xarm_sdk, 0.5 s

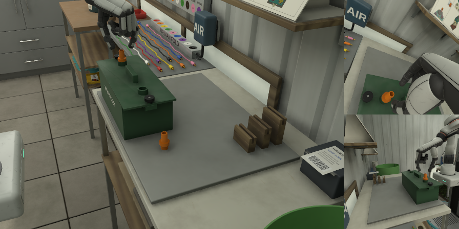R 541 325 221, 5 -4 -100, 93 -37 6, 24, tips 21 35 176, 21 99 178, 9 62 105, -14 57 94, -31 55 85. Base. Camera 321 -763 612, 30 80 -52, 94 -35 0
arm.set_servo_cartesian([541.4, 325.3, 220.6, 176.4, 1.2, 68.2])
arm.set_gripper_position(153)
arm.move_thumb(21.1, 34.5, 176.4)
arm.move_index(21.2, 98.6, 177.6)
arm.move_middle(9.1, 62.0, 105.4)
arm.move_ring(-14.1, 56.9, 93.9)
arm.move_little(-30.6, 55.1, 84.7)
base.move(0.0, 0.0, 0.0)

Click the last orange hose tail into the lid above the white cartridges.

arm.set_servo_cartesian([540.2, 220.0, 223.7, 177.1, 0.9, 77.8])
arm.set_gripper_position(148)
arm.move_thumb(21.0, 34.7, 176.4)
arm.move_index(21.6, 97.1, 177.4)
arm.move_middle(8.9, 62.3, 105.8)
arm.move_ring(-14.1, 56.9, 94.1)
arm.move_little(-30.3, 55.1, 84.6)
base.move(-0.1, 0.0, 0.0)
